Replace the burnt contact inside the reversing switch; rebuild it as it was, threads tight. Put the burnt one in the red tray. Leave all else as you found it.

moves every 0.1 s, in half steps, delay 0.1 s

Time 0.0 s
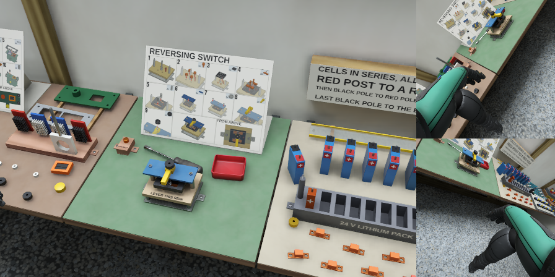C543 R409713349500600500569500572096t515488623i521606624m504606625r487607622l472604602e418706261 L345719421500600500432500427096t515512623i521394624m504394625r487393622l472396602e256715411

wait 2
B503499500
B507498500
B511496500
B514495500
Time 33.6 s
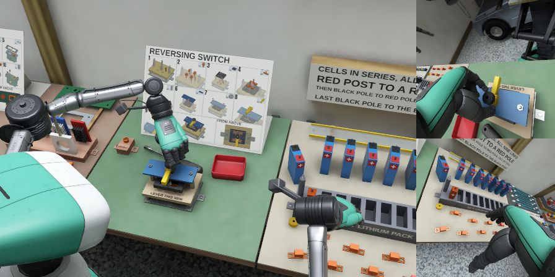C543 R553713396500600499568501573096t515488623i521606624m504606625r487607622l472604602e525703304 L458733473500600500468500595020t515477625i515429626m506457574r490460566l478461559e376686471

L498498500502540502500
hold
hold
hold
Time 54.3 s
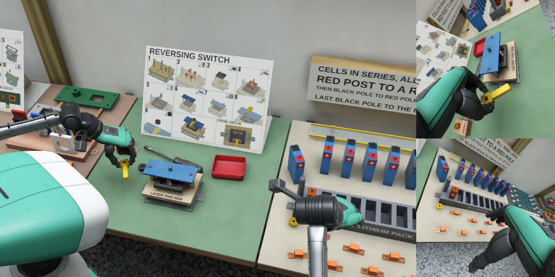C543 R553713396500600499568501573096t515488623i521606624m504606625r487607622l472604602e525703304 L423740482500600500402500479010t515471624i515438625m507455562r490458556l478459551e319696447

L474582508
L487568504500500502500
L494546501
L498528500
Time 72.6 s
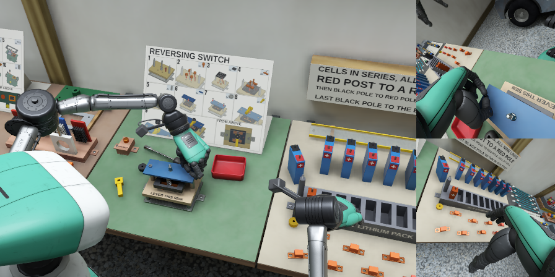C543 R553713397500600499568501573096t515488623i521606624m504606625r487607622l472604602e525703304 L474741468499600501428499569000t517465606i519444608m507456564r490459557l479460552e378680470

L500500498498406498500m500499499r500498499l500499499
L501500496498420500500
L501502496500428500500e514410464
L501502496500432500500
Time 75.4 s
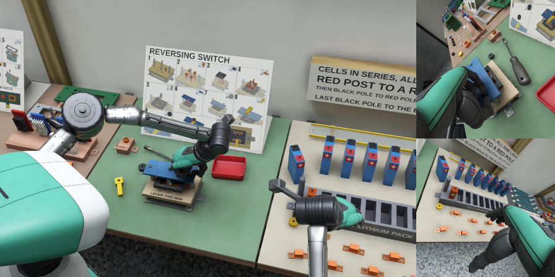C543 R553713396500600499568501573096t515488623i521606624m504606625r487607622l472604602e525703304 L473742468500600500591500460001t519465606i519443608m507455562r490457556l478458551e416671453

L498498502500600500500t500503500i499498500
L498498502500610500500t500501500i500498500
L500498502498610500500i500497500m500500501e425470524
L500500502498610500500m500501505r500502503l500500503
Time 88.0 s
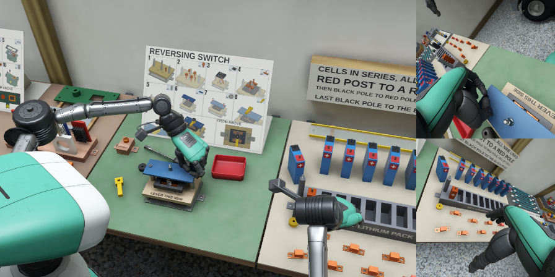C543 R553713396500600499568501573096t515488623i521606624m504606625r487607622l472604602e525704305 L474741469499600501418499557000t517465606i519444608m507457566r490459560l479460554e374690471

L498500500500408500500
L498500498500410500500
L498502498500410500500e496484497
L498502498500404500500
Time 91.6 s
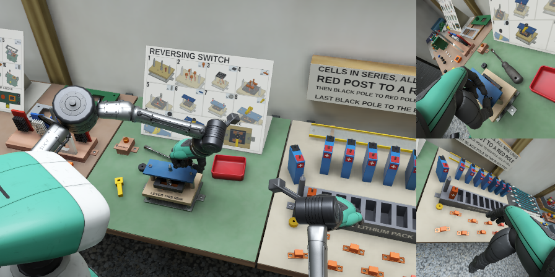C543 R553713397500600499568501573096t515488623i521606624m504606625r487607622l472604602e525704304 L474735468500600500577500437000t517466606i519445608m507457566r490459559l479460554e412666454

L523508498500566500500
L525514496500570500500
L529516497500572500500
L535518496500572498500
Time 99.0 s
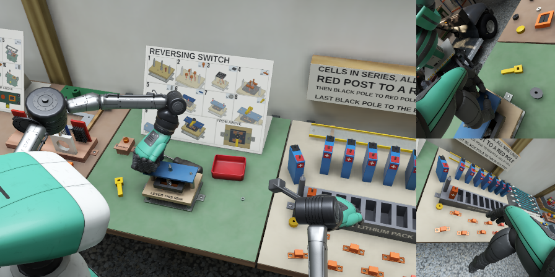C543 R553713396500600499568501573096t515488623i521606624m504606625r487607622l472604602e525703304 L443742477500600500577500564008t518469607i518437608m507456574r490460566l479461560e387679468

Li500505500
Lt499503500i500505500
Li500505500
Lt500500499i500502499
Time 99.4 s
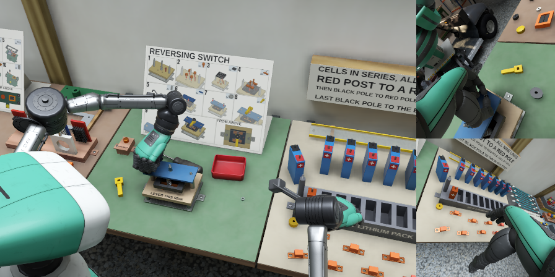C543 R553713396500600499568501573096t515488623i521606624m504606625r487607622l472604602e525703304 L443742477500600500577500564000t518466607i519444608m507456574r490460566l479461560e387679468

Lt501496498i501503497m500500498r500500498l500499498
Lm500500497r500500497l500500497
Lt501496499i501504498m500500497
L500500500500496500500t500496499i501505498m500500497r500500497l500500498
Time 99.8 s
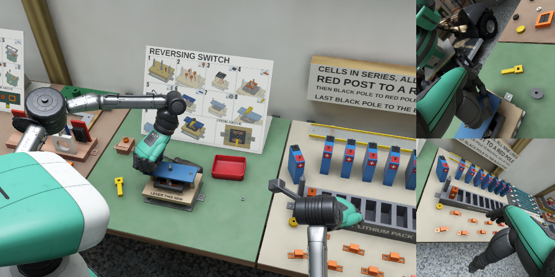C543 R553713396500600499568501573096t515488623i521606624m504606625r487607622l472604602e525703304 L443742476500600500577500564000t518466606i519444608m507456572r490460564l479461558e387679468

L500498500500490500500t500495498i501506497m500500497l501499498
L500500500500482500500t500494497i501507496m500500497r500499498l501499498
L500500500500474500500t501493497m500500497r500499498l500499498
L500500500500462500500i501508496m500500497r499499498l500500498
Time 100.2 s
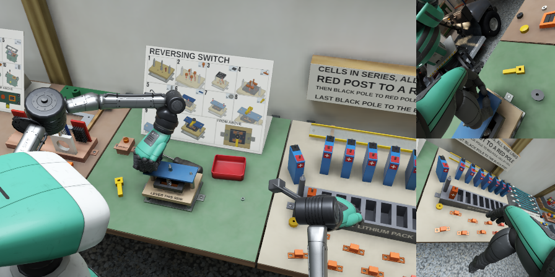C543 R553713396500600499568500573096t515488623i521606624m504606625r487607622l472604602e525703304 L443741477500600500572500569000t517465606i519445608m507456568r491460561l479460555e387679468

L500500500500446500500t501492496m500500497r499499498l500500498e473502504
L500500500500426500500t502491496i502509495r500499498l500499498
L502500502500408498500m500499498r500499498e442502507
L502500502500394498500
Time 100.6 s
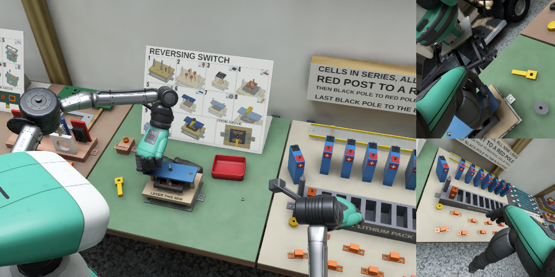C543 R553713396500600499568500573096t515488623i521606624m504606625r487607622l472604602e525703304 L443741477500600500542500591000t517465606i519445608m507456565r490459558l478459553e381680469

L500500502500388500500r500499498l500499499e407500499
L500500502498388500500
L500500502498388498500
Re500500498 L498500502498388498500e398506479
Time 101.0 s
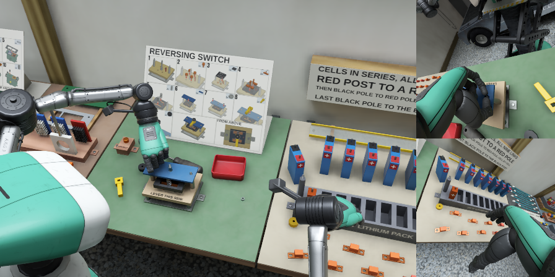C543 R553713396500600499568500573096t515488623i521606624m504606625r487607622l472604602e525703304 L444741477499600501467499594000t517465607i520445608m507455563r490457556l478458551e364681469

L498502502500388500500e403512474
L498502502500392500500
L498502500500398498500
L498502500498404498500
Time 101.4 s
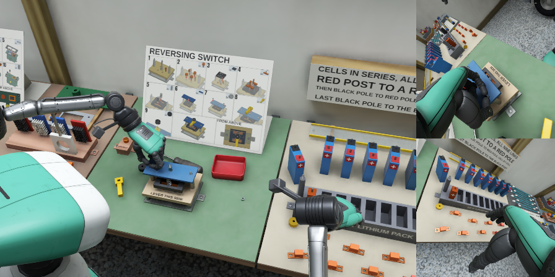C543 R553713396500600499568500573096t515488623i521606624m504606625r487607622l472604602e525703304 L444741478499600501410499543000t517465606i520445608m507455563r490457556l478458551e345683464

L498502498498408500500
Re500500500 L500502498500410500500e477518490
L500502498500410502500
Re500500500 L498502498500406502500e513506508
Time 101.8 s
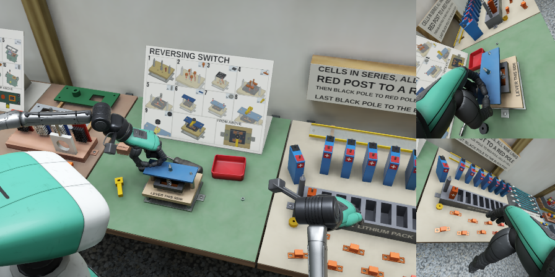C543 R553713397500600499568501573096t515488623i521606624m504606625r487607622l472604602e525703304 L443741479500600500403500477000t517465606i520445608m507455563r490457556l478458551e336686461

L498502498502402502500
L500502498502396502500
L500502498501390504500
L500502498501388504500e604460531
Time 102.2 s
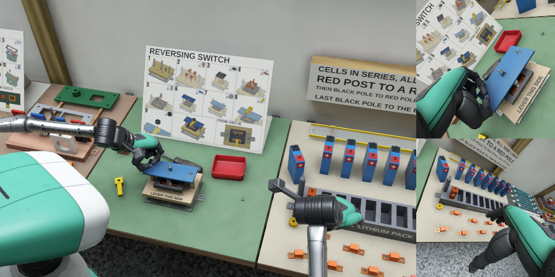C543 R553713396500600499568501573096t515488623i521606624m504606625r487607622l472604602e525703304 L443741479500600500433500425000t517465606i520445608m507455563r490457556l478458551e342685464

L500502498502388502500
L500502498502388502500e615466515
L500502498501386504500
L500502498501386504500e607484503
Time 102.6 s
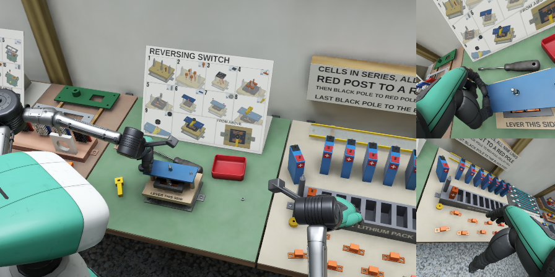C543 R553713396500600499568500573096t515488623i521606624m504606625r487607622l472604602e525703304 L443741478501600500516499401000t517465606i520445608m507455563r490457556l478458551e363678469

Re500504502 L502502498501388504500e595470491
L502502498502388502500e584456481
L502502500502396502500e568472483
L502502500500414502500e549482486
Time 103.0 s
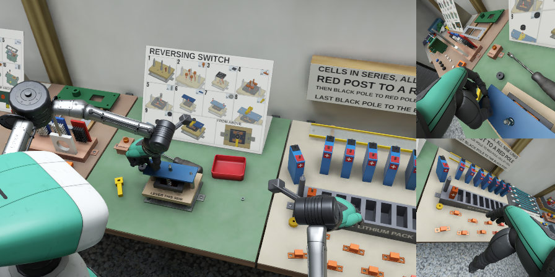C543 R553713396500600499568500573096t515488623i521606624m504606625r487607622l472604602e525703304 L443741477501600500576500435000t517465606i520445608m507455563r490457556l478458551e382672467

L502502500500442502500e531482487
L502502502500472500500
hold
Lt504491495m500500499
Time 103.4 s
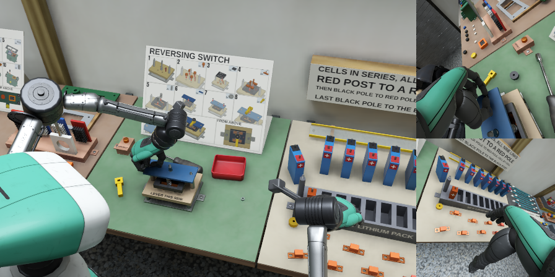C543 R553713396500600499568500573096t515488623i521606624m504606625r487607622l472604602e525704305 L443741477500600500598500482000t517465606i520445608m507455563r490457556l478458551e389669465

L502502502
Lt502495498i500505498
L502502500t500499500i500501500m500500501
L502504500500516502500t499501500i500499500
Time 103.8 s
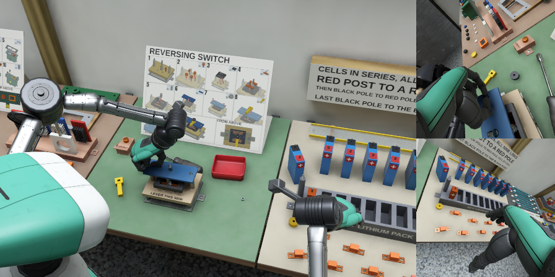C543 R553713396500600499568500573096t515488623i521606624m504606625r487607622l472604602e525704305 L443741477500600501599500484000t518465606i519445608m507455563r490457556l478458551e389669465

L502504500500538502500t499502500i500498500
L500502500500566500500t499503500i500497500e478484498
L498500500498590500500t500504500i500497500
L498498502498606500500t500502500i500497500e441480500
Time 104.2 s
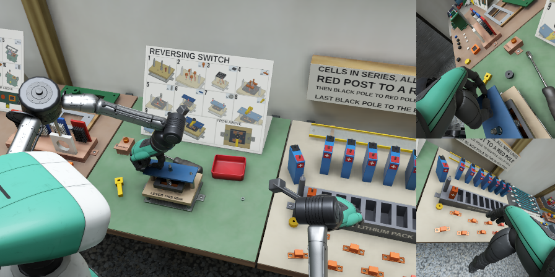C543 R553713397500600499568501573096t515488623i521606624m504606625r487607622l472604602e525704305 L443742477500600500592500460003t517467606i519443608m507455564r490457556l478458551e387667465

L498500502500612500500i500496500m500501502r500501502l500501501
L500500502500614498500t500499500e410514507
L500500500500614498500t501499500i499498499m500501505r500501504l501503503e389546512
L500500502500614498500i499499500m500501505r500501504l501502503e377564506
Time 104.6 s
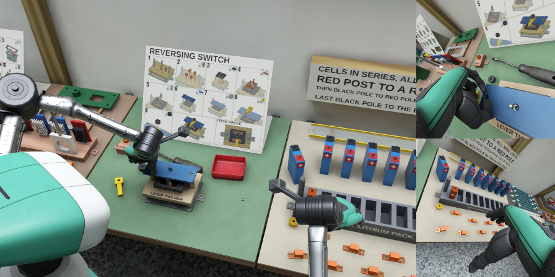C543 R553713396500600499568501573096t515488623i521606624m504606625r487607622l472604602e525704304 L443742478500600500537500407007t517469606i519438608m507456565r490458558l478459552e372666466

L500500502500614498500i499500500m500500505r500501504
L502498502500612498500m500500504r500501504l500500502
L502498500500612498500r500500502
L502500502500610498500m499500502r500500502l500500502
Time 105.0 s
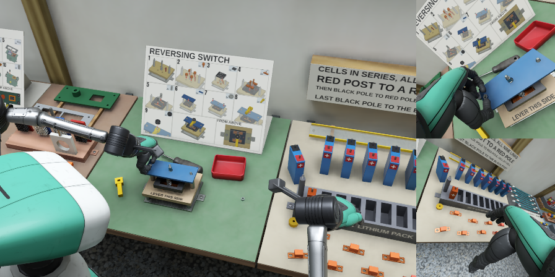C543 R553713396500600499568501573096t515488623i521606624m504606625r487607622l472604602e525704305 L443741478499600500458500409006t517468606i518438608m507456571r490460563l479461555e348678465

L500500502499602496500r500500502
L501500504499594496500m500500501l500500502
L501500504498590498500m500500501
L502500502500590498500m500500501r500500501l500500502
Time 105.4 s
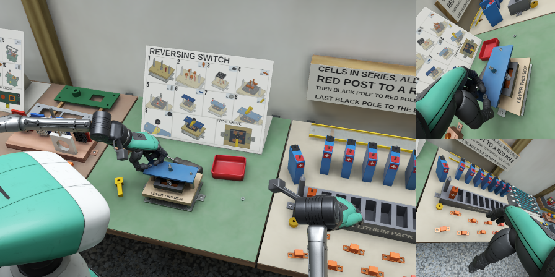C543 R553713396500600499568500573096t515488623i521606624m504606625r487607622l472604602e525704305 L443742478499600501408500461006t517468606i518438608m506457573r490460565l478461557e336686461

L502498500500592498500
Re500500502 L502498500500596500500l501500501e543506523
L502498498500602500500
L502500498500608500500
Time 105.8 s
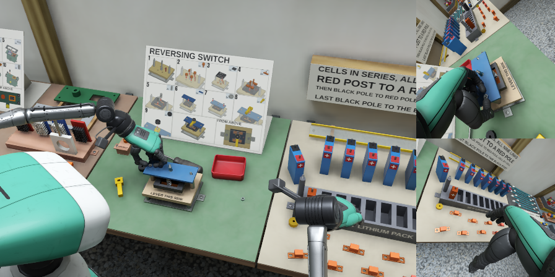C543 R553713396500600499568500573096t515488623i521606624m504606625r487607622l472604602e525704305 L443742478499600501402499517006t517468606i518438608m506457574r490460566l478461559e341687463

L502500498500612500500e594496532
L503500496500614500500
L501498496500614500500e604492519
L498500498500614500500
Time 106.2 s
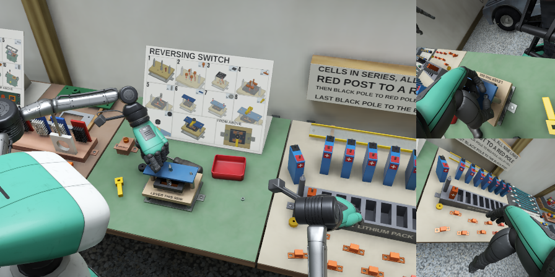C543 R553713396500600499568501573096t515488623i521606624m504606625r487607622l472604602e525704305 L444742478500600501450499587006t517468606i518438608m506457574r490460566l479461559e358687469

L498500498502614500500e601488504
L496502497502614502500e592484497
L496498499502606502500
L498498502502588502500
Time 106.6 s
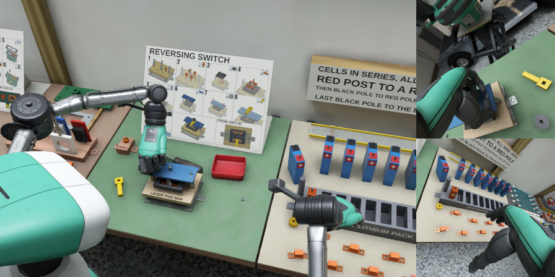C543 R553713396500600499568501573096t515488623i521606624m504606625r487607622l472604602e525704305 L444742477501600499529500596006t517468606i518438608m506457574r490460566l479461559e378685470

L498500502504562503500
L498500502504532501500e515490496
L498500502502510500500
hold
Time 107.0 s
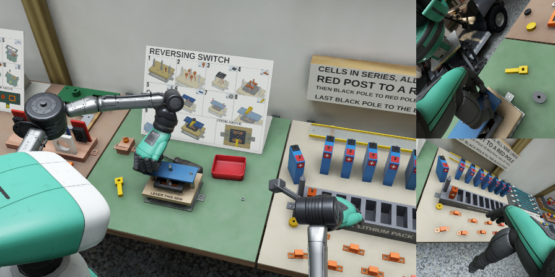C543 R553713396500600499568501573096t515488623i521606624m504606625r487607622l472604602e525704305 L444742477500600500569500573006t517468606i518438608m506457574r490460566l479461559e385684469

hold
Lt500496500i500505500
Lt500495500
Li500505500
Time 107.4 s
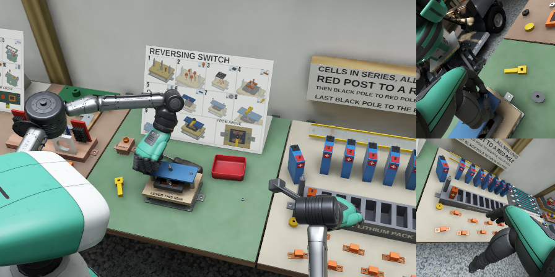C543 R553713396500600499568501573096t515488623i521606624m504606625r487607622l472604602e525704305 L443742477500600500569500572005t517467606i518439608m506457574r490460566l479461559e385683469

Lt500499500i501506499
Lt500503500
Lt500501499i500502499
Lt501497498i501503497m500500498r500500498l500500498
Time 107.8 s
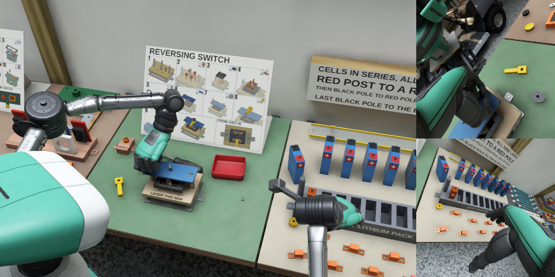C543 R553713396500600499568500573096t515488623i521606624m504606625r487607622l472604602e525704305 L443742477500600500569500572000t517465607i519444609m506457574r490460566l479461559e385683469

Lt501495497i501505496m500500497r500500497
L500498500500490500500m500500497l501500497
L498498500500468500500t500495498i501507497m500500497r500500497
L498498500500440500500m500500497r500500497l501500498
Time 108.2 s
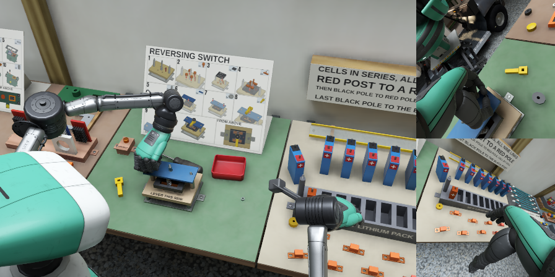C543 R553713396500600499568501573096t515488623i521606624m504606625r487607622l472604602e525704305 L443742477500600501565500576000t518465605i519444608m506457571r491460563l479461557e385683469

L500498500500412500500m500500497l500500498e448504506
L500498500500394500500m500500497r499500497l500500498
L500500502498388500500e411502500
L500500502498386498500m500500497r500499497l500499498
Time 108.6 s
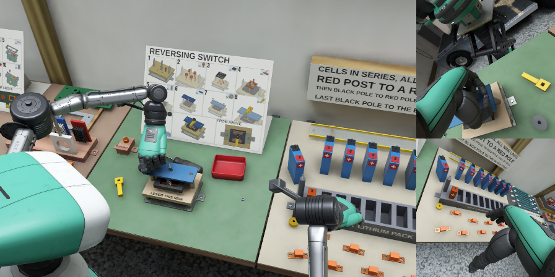C543 R553713396500600499568501573096t515488623i521606624m504606625r487607622l472604602e525704305 L444741477499600501507499600000t517465606i519444608m506456567r490460560l479461554e376685471

L500500502500386498500
L500500502498386500500e396504481
L500500502498386500500m500499498r499499498l500499499
L500500502498388498500
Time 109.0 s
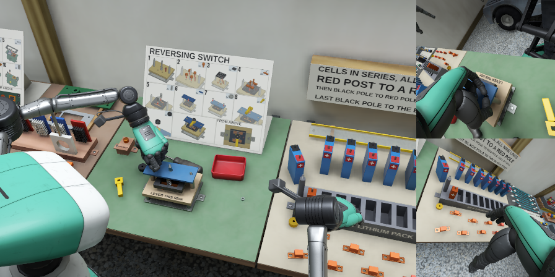C543 R553713396500600499568501573096t515488623i521606624m504606625r487607622l472604602e525704304 L444741477499600500433499574000t517465606i519444608m506456564r490459558l479460553e356685468

L498500502500392498500
L498500502500396498500m500499499r500498499l500499499e437506474
L498500500498402500500
L498500500498408500500
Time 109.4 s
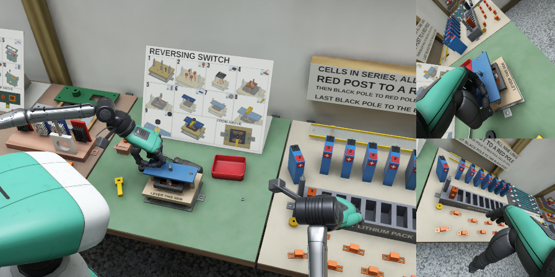C543 R553713396500600499568501573096t515488623i521606624m504606625r487607622l472604602e525704305 L444741478499600501401499516000t517465606i519444608m506455563r490458556l478459551e340687462

L498502500500410500500
L498502500500408502500
Re500500500 L498502500500404502500e526498514
L498502500501396504500
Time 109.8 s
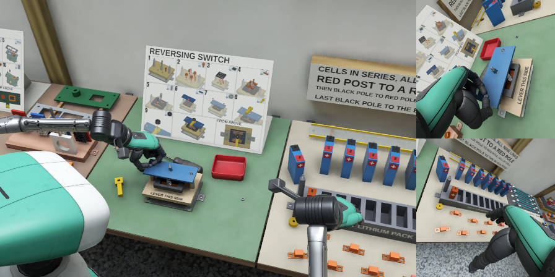C543 R553713396500600499568501573096t515488623i521606624m504606625r487607622l472604602e525704305 L443741479500600499417500444001t517465606i519444608m506455562r490457556l478458551e336687461

L498502500501390504500
L498502500502386502500
L498502500502386502500e611464530
L498502500501384504500
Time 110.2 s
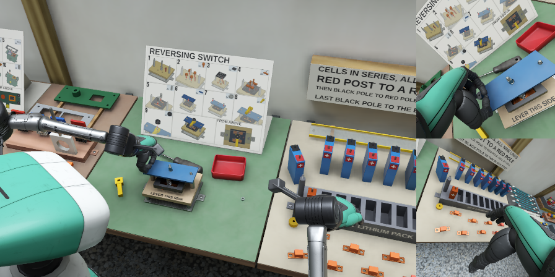C543 R553713396500600499568500573096t515488623i521606624m504606625r487607622l472604602e525704305 L443741479501600500470500405001t517465606i519444608m506455562r490457556l478458551e350684467

L498502500501384504500e617476513
L498502498499386504500e609474504
Re500500500 L498502498499386504500e599454490
L498502498499384504500e588450482
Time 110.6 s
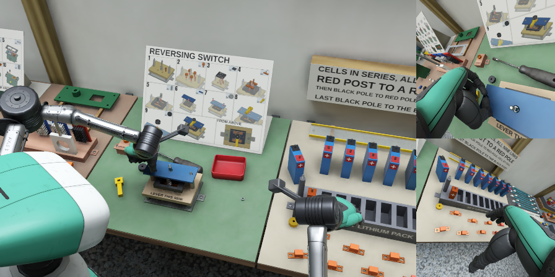C543 R553713396500600499568500573096t515488623i521606624m504606625r487607622l472604602e525704305 L443741478501600500557499418001t517465606i519444608m506455562r490457556l478458551e372678469

L498502498499390504500e574460480
L498502500500410502500e551476484
L498502500500434502500e537476484
L498502500500464502500
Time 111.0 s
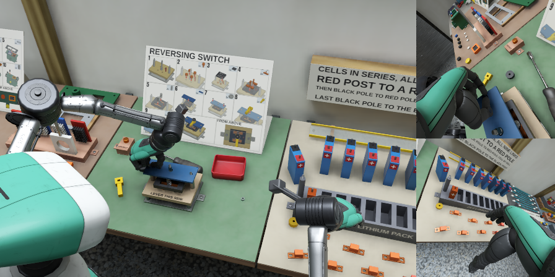C543 R553713396500600499568501573096t515488623i521606624m504606625r487607622l472604602e525704305 L443741477501600500595500468001t517465606i519444608m506455562r490457556l478458551e386670466

hold
hold
L500502500t502495498
L500504500498508500500t501498499i501503498
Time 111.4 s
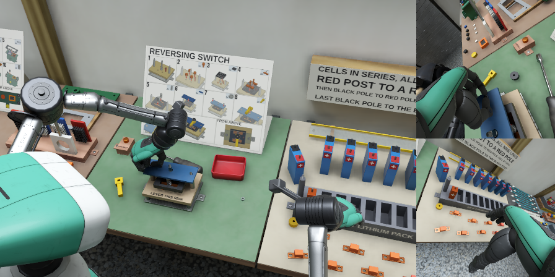C543 R553713396500600499568500573096t515488623i521606624m504606625r487607622l472604602e525704305 L443741477500600501599500484001t517465606i519444608m506455562r490457556l478458551e389668465

L500504500498528500500t500501500i500499500e498492498
L500502500498552502500
L498502502500582502500t499502500i499498500
L498500502500602500500t500503500i500497500e449480500
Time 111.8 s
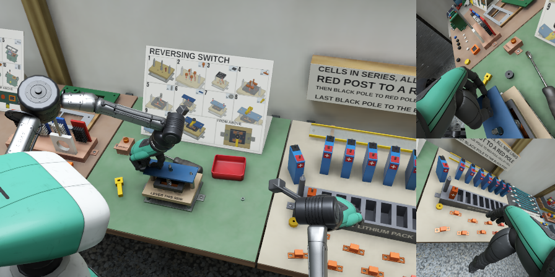C543 R553713396500600499568501573096t515488623i521606624m504606625r487607622l472604602e525704305 L443742477500600500592500460002t517466605i519443608m506455562r490457556l478458551e388666464

L498498500498612500500t500504501i500497500
L498500500498614500500t500503500i500497500e414508508
L500500500498614498500t500500501i499497500m500501504r500502504l501502502e394542515
L502500502500612498500t500498500m500502507r500501504l500501503e378568514
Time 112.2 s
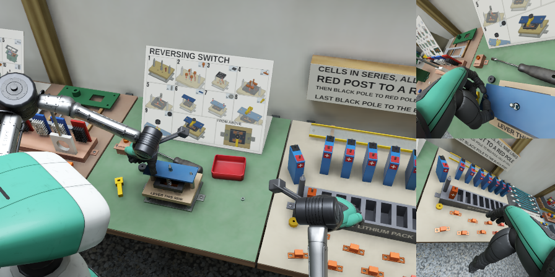C543 R553713396500600499568501573096t515488623i521606624m504606625r487607622l472604602e525704305 L443742478500600500535500406008t517470606i518440608m506455562r490457556l478458551e374665465

L499500504500612498500m500501505l500501502
L500500502500612498500m500500505r500500503l500500502
L502500500500614498500m500500502e392562476
L502500500501612496500m500500502l500500502
